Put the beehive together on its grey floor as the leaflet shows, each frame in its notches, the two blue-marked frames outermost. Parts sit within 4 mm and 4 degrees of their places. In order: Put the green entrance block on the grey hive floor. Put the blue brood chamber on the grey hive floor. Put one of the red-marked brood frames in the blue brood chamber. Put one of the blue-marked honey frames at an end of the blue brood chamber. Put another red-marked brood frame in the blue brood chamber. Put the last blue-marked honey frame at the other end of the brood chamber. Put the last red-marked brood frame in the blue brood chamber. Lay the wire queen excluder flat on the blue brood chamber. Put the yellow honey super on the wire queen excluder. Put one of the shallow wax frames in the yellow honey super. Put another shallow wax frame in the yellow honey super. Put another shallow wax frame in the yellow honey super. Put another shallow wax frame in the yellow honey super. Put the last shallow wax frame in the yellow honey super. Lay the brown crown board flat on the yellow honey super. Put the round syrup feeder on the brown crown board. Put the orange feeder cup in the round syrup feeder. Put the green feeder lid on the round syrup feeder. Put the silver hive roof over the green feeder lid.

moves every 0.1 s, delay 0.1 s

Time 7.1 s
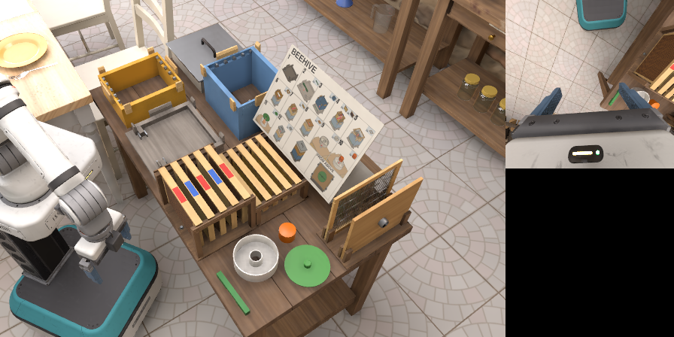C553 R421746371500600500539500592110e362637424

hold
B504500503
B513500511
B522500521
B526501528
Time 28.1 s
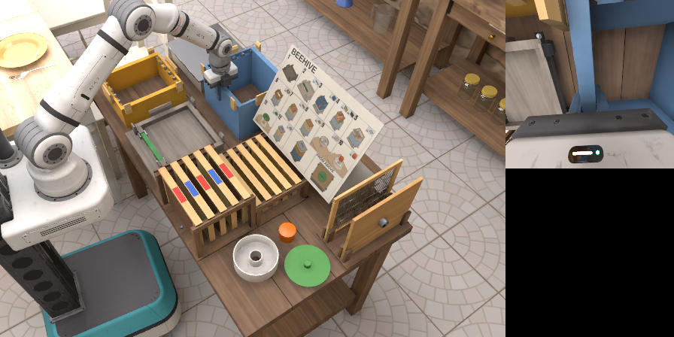C553 R474798558498600498584503554018e424679508

R501476501
R502480501
hold
R501492501
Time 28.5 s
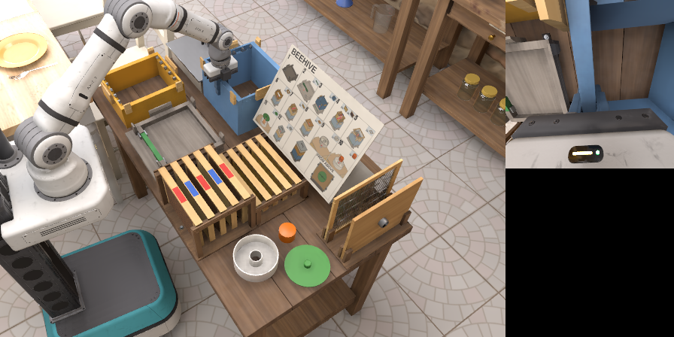C553 R474791558497600498584504554018e422676507

hold
R501495501503500495500
R501495501504500494500
R501495501504500494500
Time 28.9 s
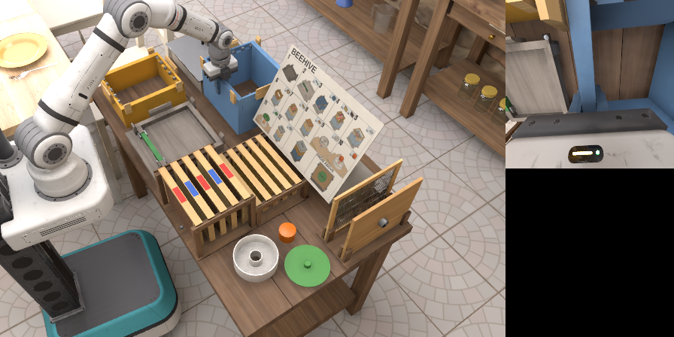C553 R474791558498600498584503554018e422675507

R500495500503500495500
hold
hold
R501495500503500496500
hold
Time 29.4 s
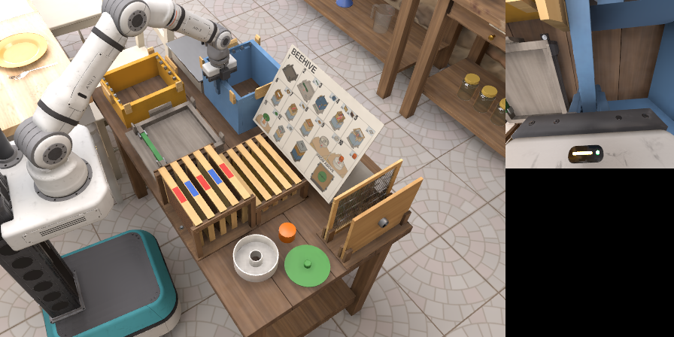C553 R474791558499600499584501554018e421674506

R501491500
R500485500
R496474499503500495500
R489463497
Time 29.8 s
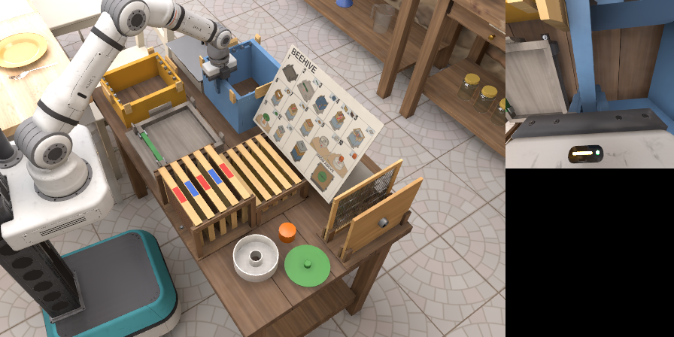C553 R474789558499600500584501554018e421673506

R481454494
R476449491
R471451484
R467457476
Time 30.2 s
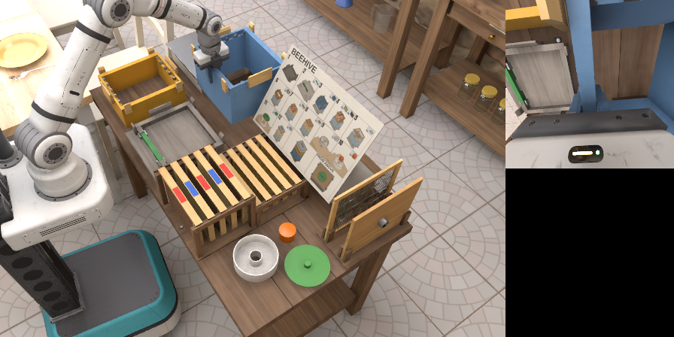C553 R467773556501600500584499554019e412661500

R462470469
R459484465
R457496463502499497500
R456502462
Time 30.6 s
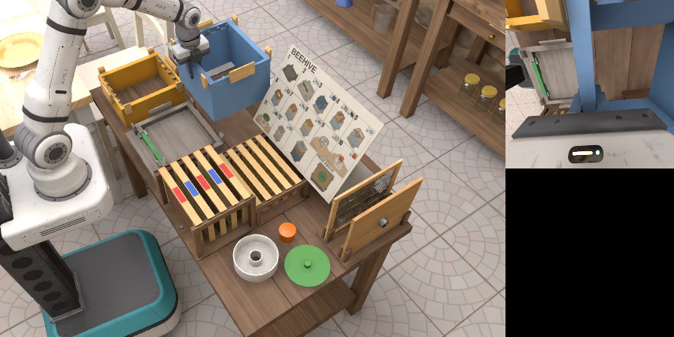C553 R452762545501600501584498554018e399648488

R455505462
R456507463
R458508462
R459509461
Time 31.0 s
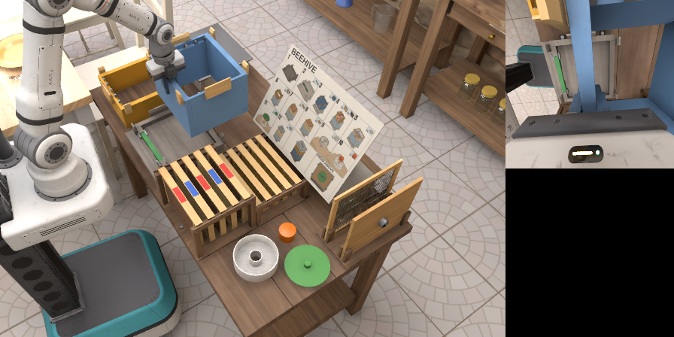C553 R433765530501600501584498554018e389640479

R462508463
R467507466
R478504475
R489500485
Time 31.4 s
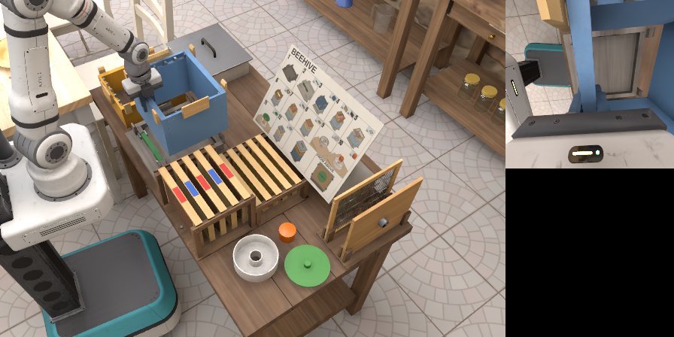C553 R417770515501600501584499554019e381636471

R497497495
R500496499
hold
hold
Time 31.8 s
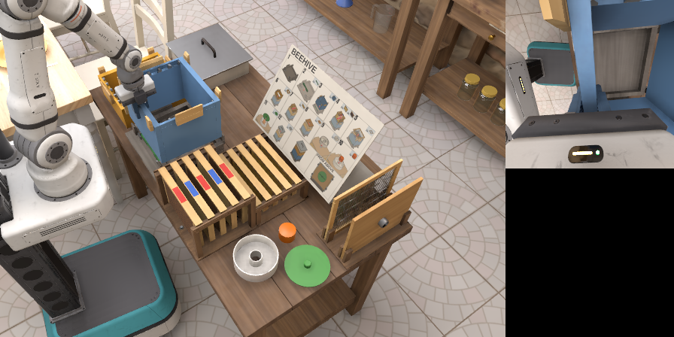C553 R413771511501600501584499554020e379636469

hold
hold
R501496500
hold
hold
R502495500
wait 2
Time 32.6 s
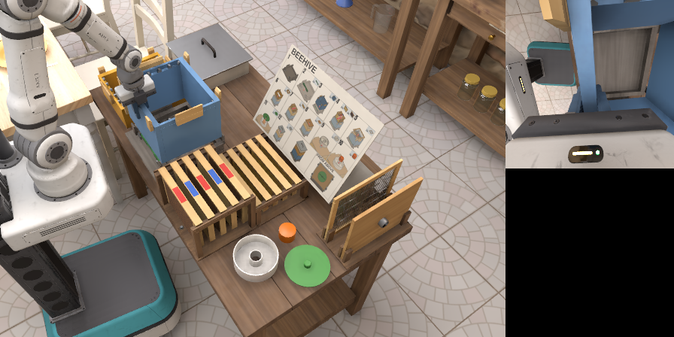C553 R413771511501600500584499554020e379636469

hold
R501501500503500495500
R501507501
R502511501503500495500
R502512501
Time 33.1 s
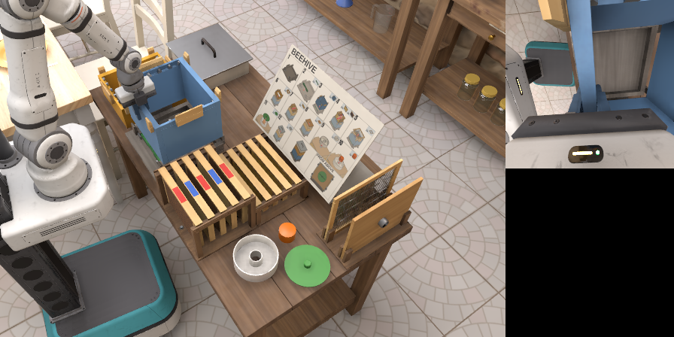C553 R413773511502600501584498554019e380636470

R501511500
R500510500503499496500
R501508500
R503506501
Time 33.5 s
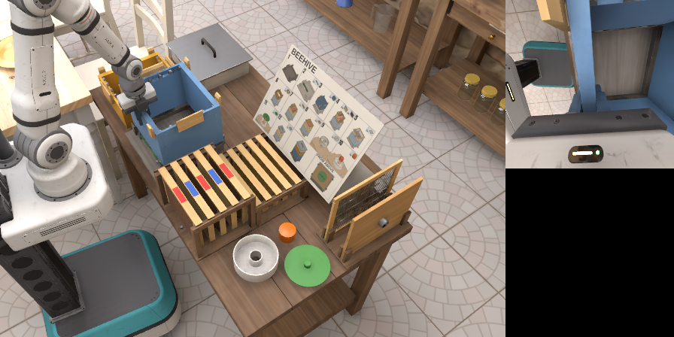C553 R413780510503600502584497555018e384638475

R505504502502500497500
hold
hold
hold
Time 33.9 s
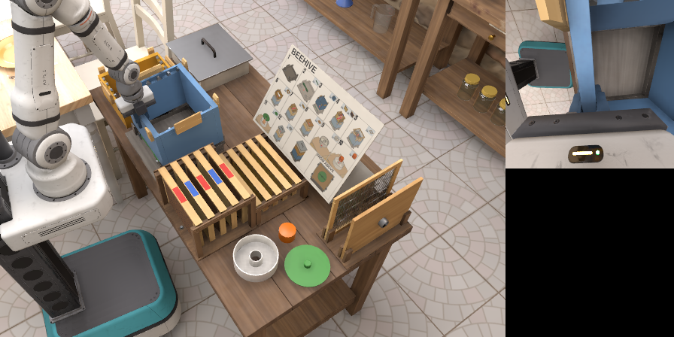C553 R412781510505600503584494555018e385639477

R506498503501500499500
R505496503500500500500
R505496503500500500500
R504497502501500500500
R503499501501500500500
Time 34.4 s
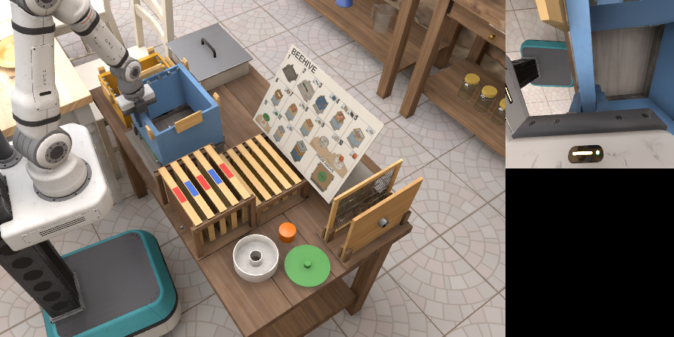C553 R413781510504600501584497555018e385639477

R503501501
R503502501
R502500500
hold
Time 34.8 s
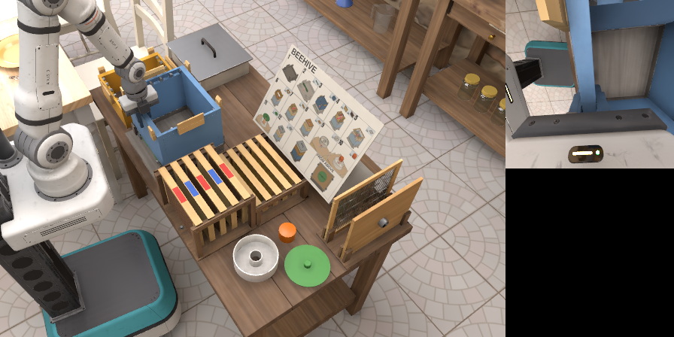C553 R413782511500600500584500555018e387640478

hold
R500496500
hold
hold
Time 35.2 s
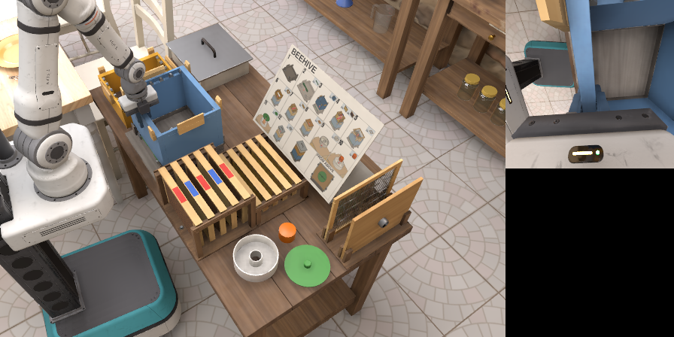C553 R413782511500600500584500555018e387640478

hold
R500496500
hold
hold
hold
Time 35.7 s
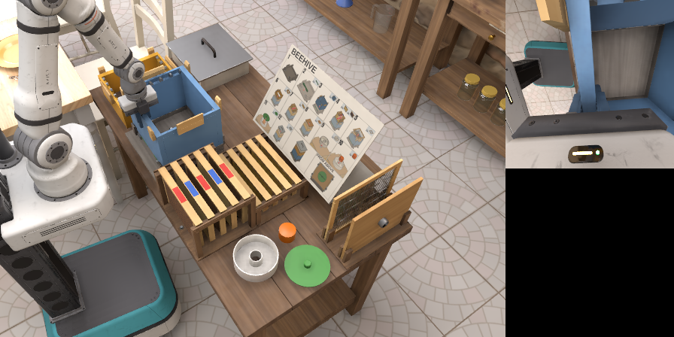C553 R413782511501600500584500555018e387640478

R500496500502500497512
R500500500500500500500
hold
hold
hold
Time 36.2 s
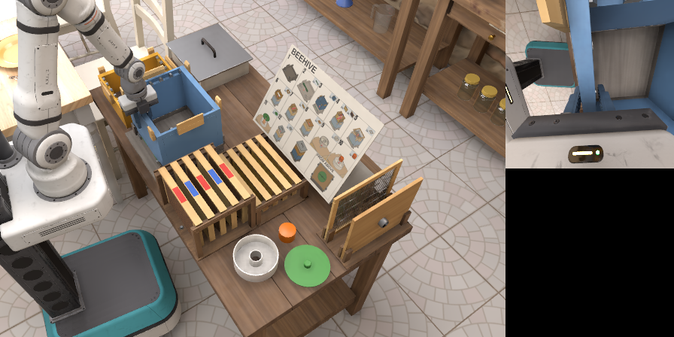C553 R413782511500600499584500554030e387640479

R500496499
R502490500
R502478500
R500464499
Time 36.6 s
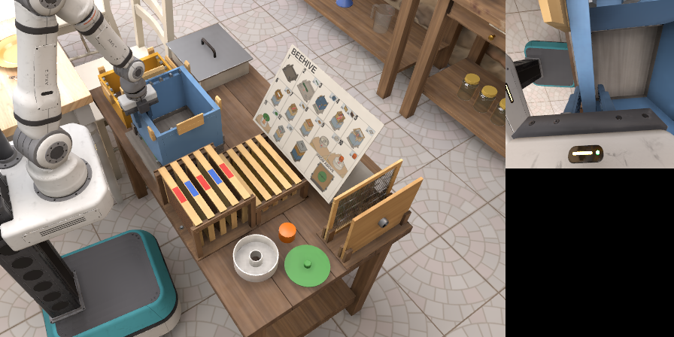C553 R413780511501600500584500555030e386639477

R499459499
R500463499
R504472492
R509478481499500501497
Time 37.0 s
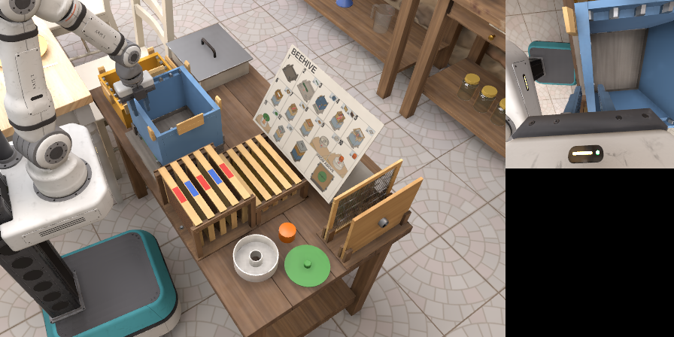C553 R413765511501600500584499555030e376634465

R515481468
R520481460
R524485455
R526490453
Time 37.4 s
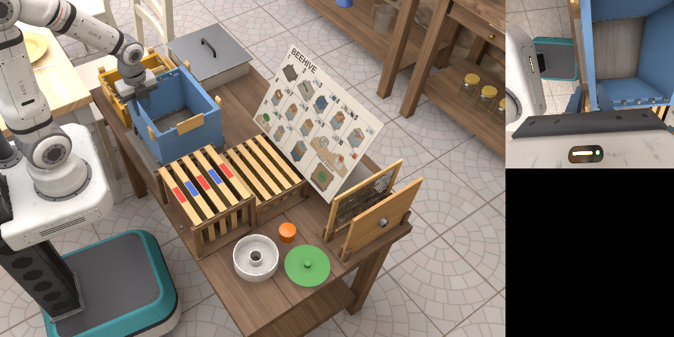C553 R419757499500600500584500555027e369633454

R528498453
R528506453
R527513453499500499500
R525518453
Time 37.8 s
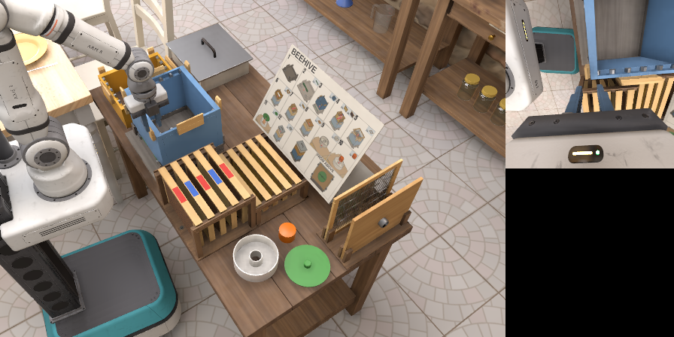C553 R430755480500600500584500555027e368633451

R523521453
R521523453
R518522456
R514520461
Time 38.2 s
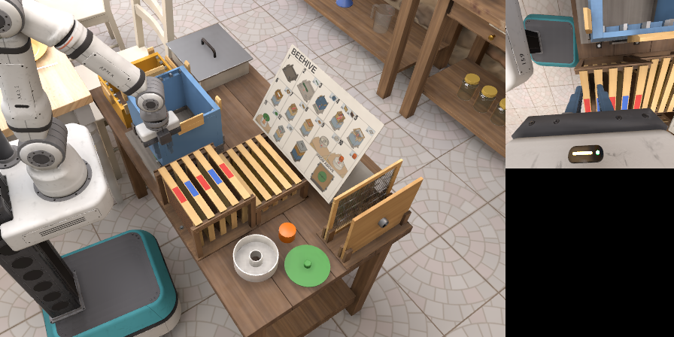C553 R439763460500600500584500555027e379634451

R509515472
R505508484
R502503494
R500501498
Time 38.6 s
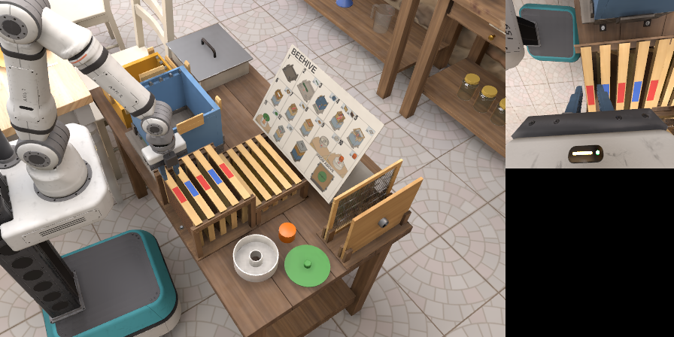C553 R443769448500600500584500555027e387635449

hold
hold
hold
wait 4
R502504497
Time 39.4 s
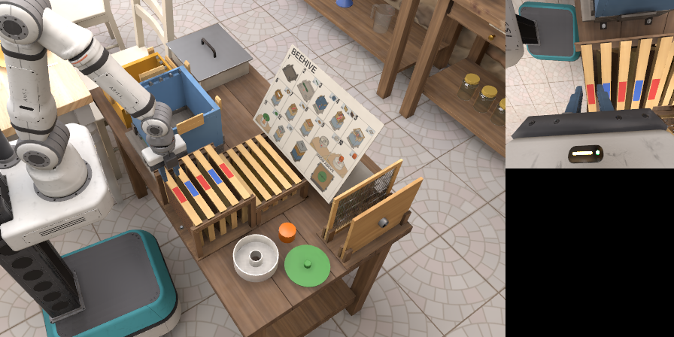C553 R443770447501600500584500555027e387635449

R505509493
R509515486
R512520482
R511521483
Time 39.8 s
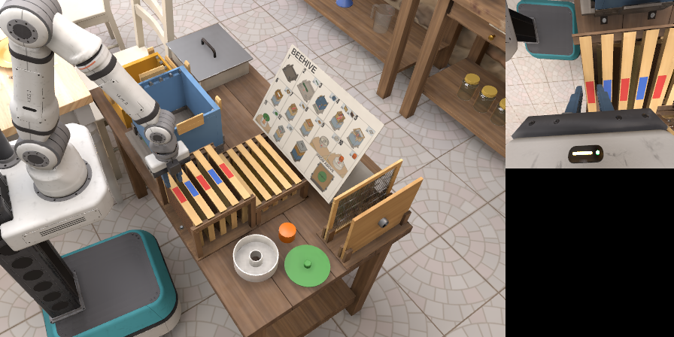C553 R445774444500600500584500555027e392637448

R508519488
R504515494500500500500
R502512498
R500507500
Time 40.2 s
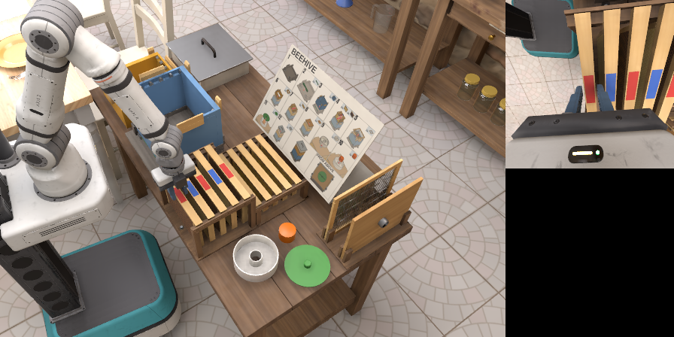C553 R448782439500600500584500555027e403641445

hold
hold
R500500500500500500483
hold
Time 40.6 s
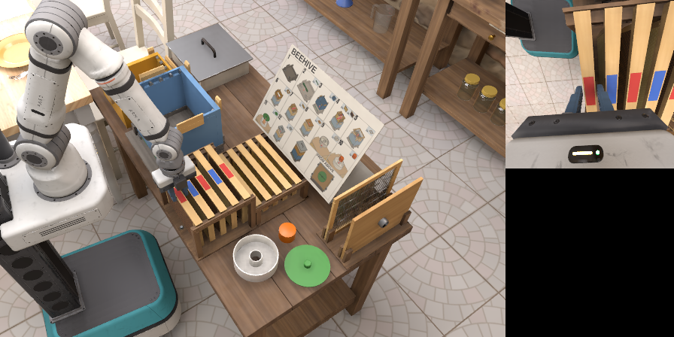C553 R448783439500600500584500555027e405641444

hold
hold
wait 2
R500492500
R500483500
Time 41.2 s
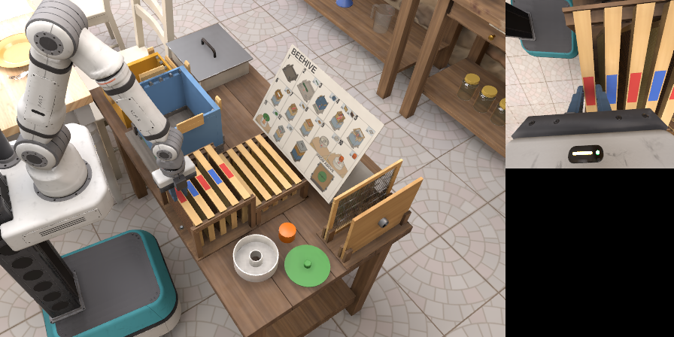C553 R448783439500600500584500555022e405642444

R500468500
R500456500
R500447500
R499445499
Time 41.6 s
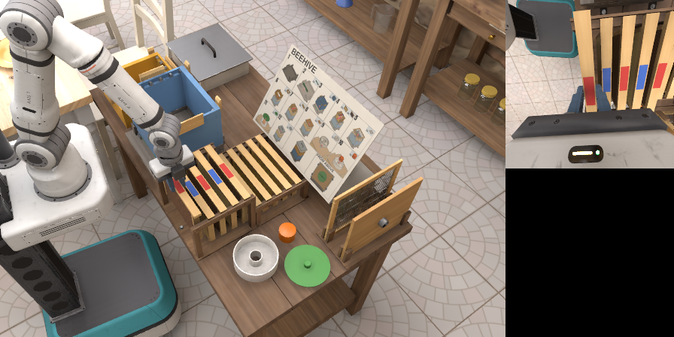C553 R448768439500600500584500555022e393637446

R499445499
R500446500
R501453502
R501462506
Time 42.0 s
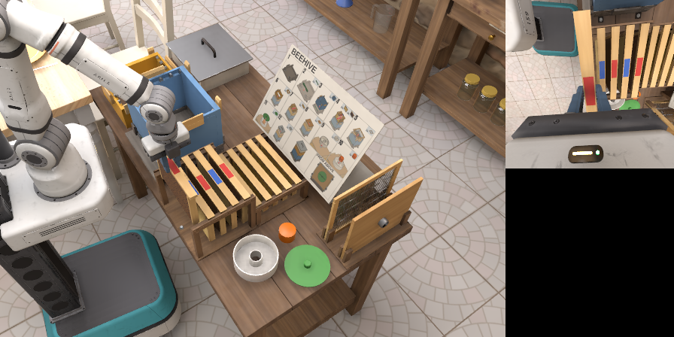C553 R448746439500600500584500555022e374633448

R503468517
R504469530
R502469540
R500469545
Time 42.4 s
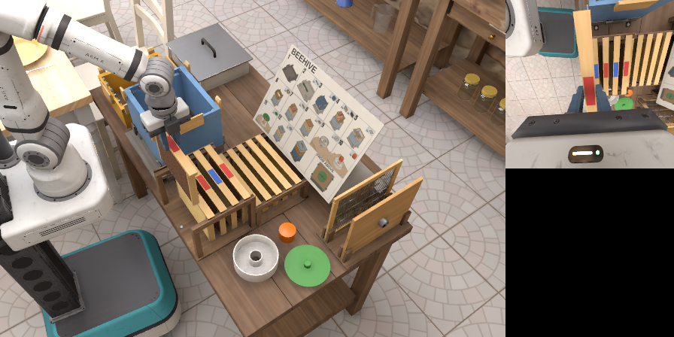C553 R449732448500600500584500555022e366632449

R495472548
R491476550
R486481551
R482485551
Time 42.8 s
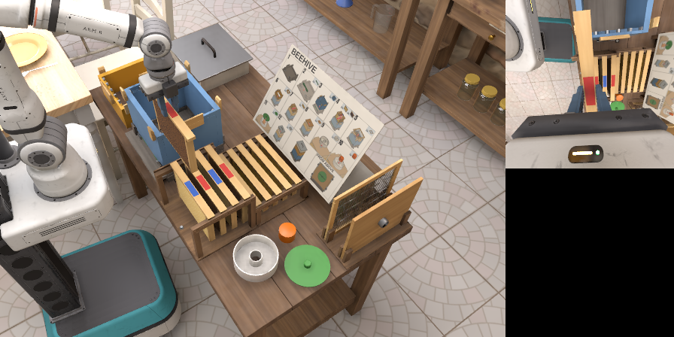C553 R447721468500600499584500555022e361632449

R480489551
R479492551
R479495552
R478497552
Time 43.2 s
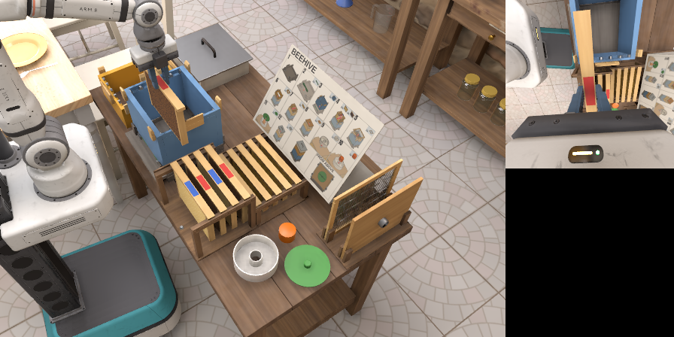C553 R439717489500600499584500555022e359632447

R478499552
R479502551
R482505547
R485508539
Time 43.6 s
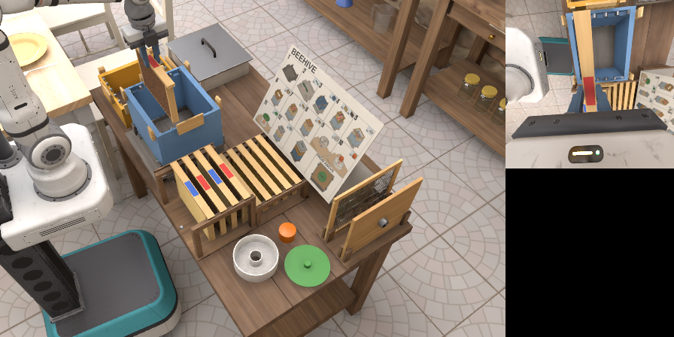C553 R430717510500600499584500555022e363632449

R490506525
R495503512
R499501504
hold
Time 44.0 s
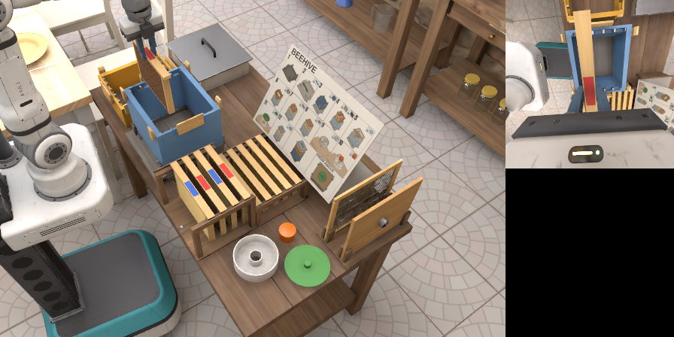C553 R427719519500600500584500555022e367633453

hold
R500500500
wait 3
R500507500
R500517500
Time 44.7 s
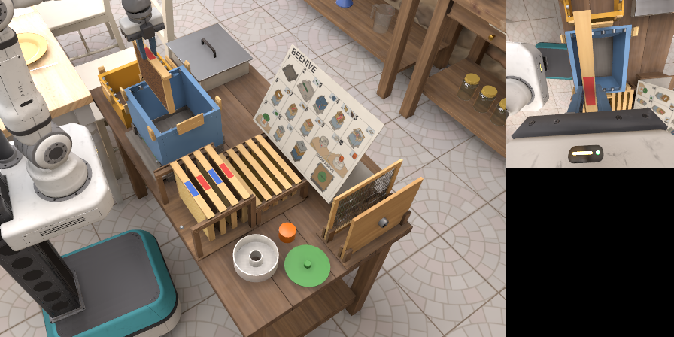C553 R427719520500600500584500555022e367633453

R500532500
R500544501
R500553501
R500556501501500500500
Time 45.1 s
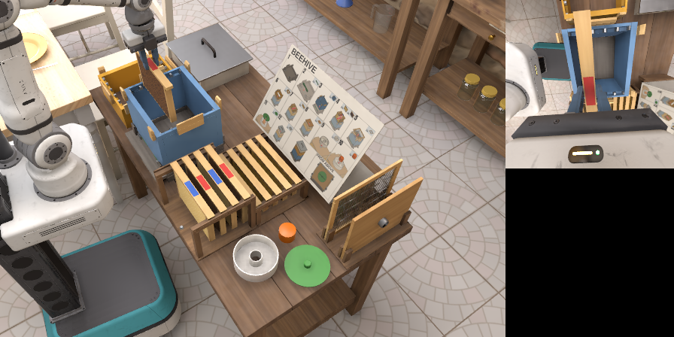C553 R427731520500600500584500555022e370633457

R500557501502500501500
R499555501502500501500
R499546501502500501500
R499534500
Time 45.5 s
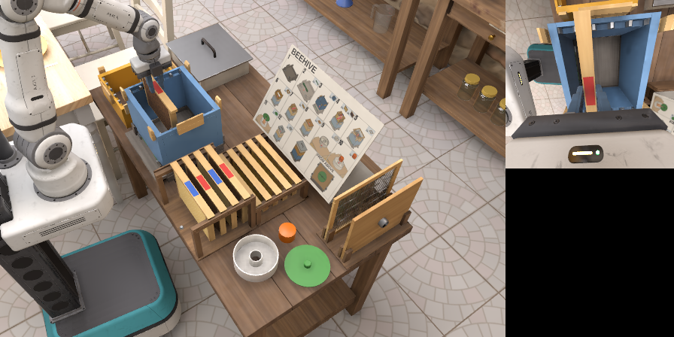C553 R427755520499600502584500555022e380635467

R500521500
R500512499
R501506499
R501504498
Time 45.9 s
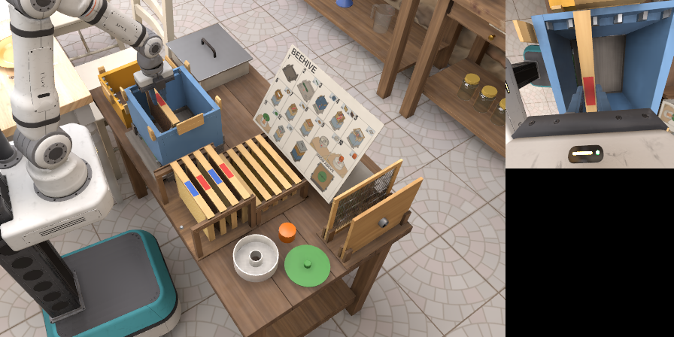C553 R427766520499600503584500555022e385638473

R501505498499500499500
R501506499498500499500
R500507500498500499500
R500506501498500499500
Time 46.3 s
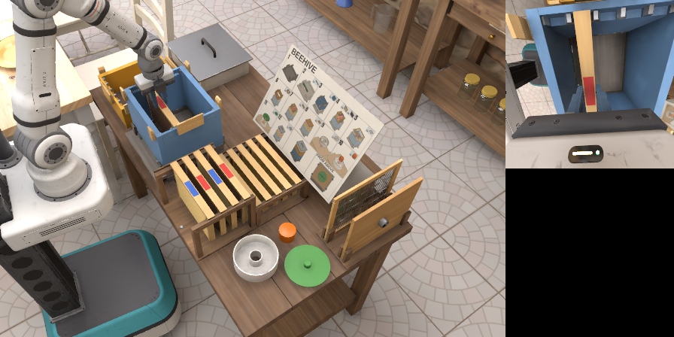C553 R427768520500600501584500555022e386638474

R499504500
hold
hold
R500500500500500500510
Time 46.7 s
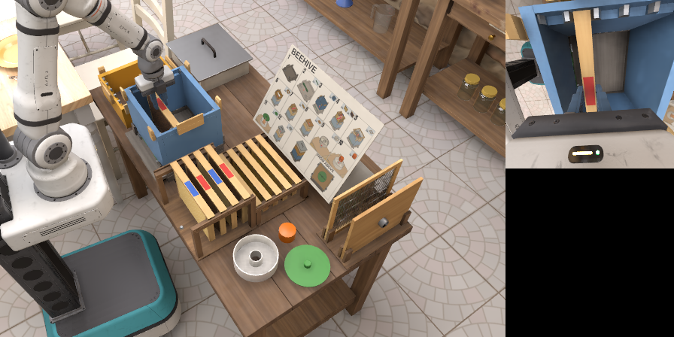C553 R427770520500600500584500555022e387639476

R500500500500500500506
hold
hold
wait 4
R500497500
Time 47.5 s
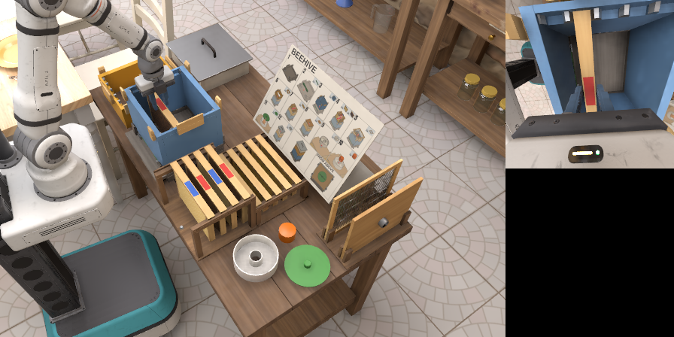C553 R427770520500600500584500555028e387639476

R500490500
R500484499
R501480496
R503481488
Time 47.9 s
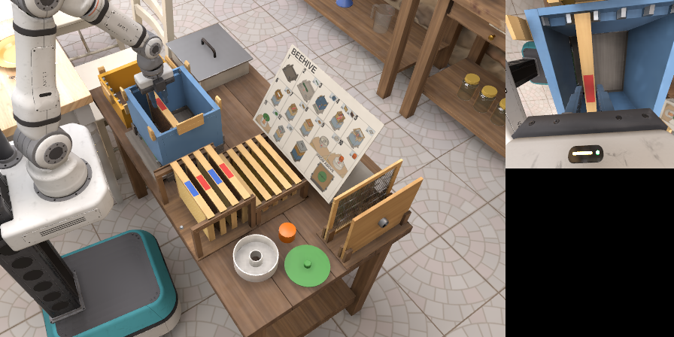C553 R427767520500600500584500555028e385638474

R506484475
R509487461
R511486453
R512487450
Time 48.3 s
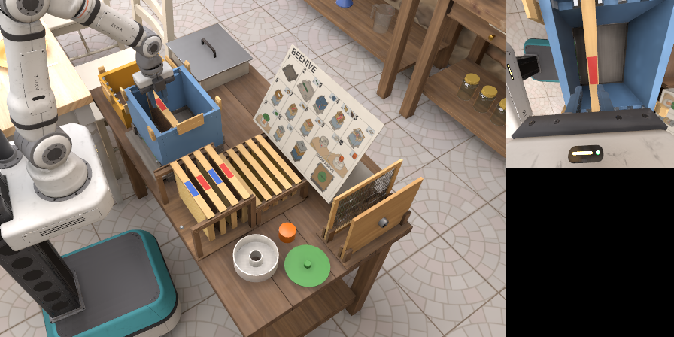C553 R429760510500600500584500555028e380635465

R513490449
R515495449
R518502449
R520509451
